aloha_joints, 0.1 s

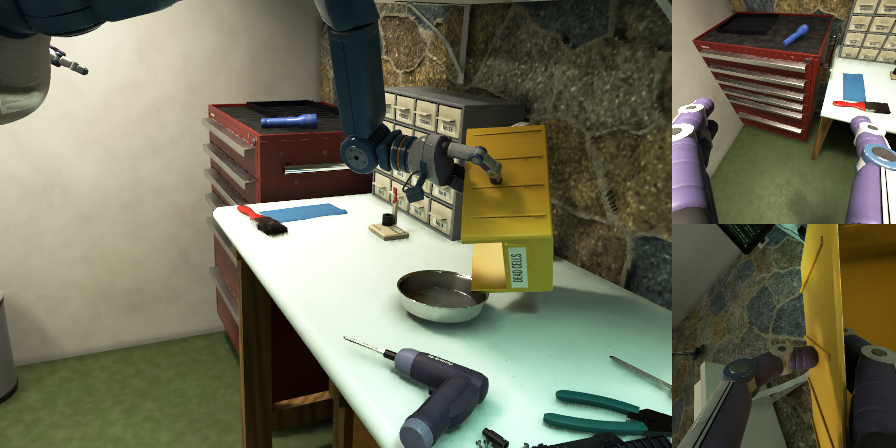R joints 114 47 89 -126 -92 15, 410 -717 248, -19 -98 -4, 61 -9 -78, 0, tips 0 20 124, 12 36 148, -12 37 147. L joints 169 71 134 25 21 -18, 568 261 355, 82 -34 -47, -44 -89 -12, 126, tips 0 75 145, 12 -74 147, -12 -74 147. Torso joints 824. Camera -464 -795 441, 88 35 -32, 37 -93 3
[2.944, 1.232, 2.337, 0.434, 0.362, -0.307, 1.00, 0.000, 0.075, 0.145, 0.012, -0.074, 0.147, -0.012, -0.074, 0.147, 1.983, 0.816, 1.550, -2.195, -1.598, 0.268, 0.00, 0.000, 0.020, 0.124, 0.012, 0.036, 0.148, -0.012, 0.037, 0.147, 0.824]

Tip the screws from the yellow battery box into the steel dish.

[2.951, 1.249, 2.338, 0.463, 0.367, -0.347, 1.00, 0.000, 0.075, 0.145, 0.012, -0.074, 0.147, -0.012, -0.074, 0.147, 1.974, 0.806, 1.560, -2.194, -1.617, 0.302, 0.00, 0.000, 0.032, 0.106, 0.012, 0.018, 0.145, -0.012, 0.018, 0.144, 0.824]
